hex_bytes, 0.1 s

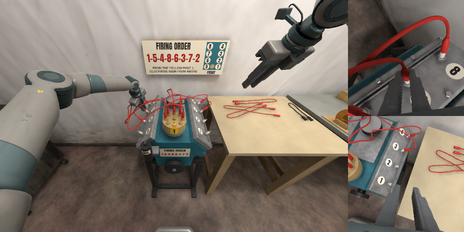R 299 206 438, -10 88 46, 98 0 20, 25. L -226 533 713, 6 93 35, 36 -35 87, 14. Base. Head 0 40. Camera 573, 0 65 76, 100 0 0

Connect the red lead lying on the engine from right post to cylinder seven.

800800800800800800CD98018067FF8078157FBCD9800800800800800
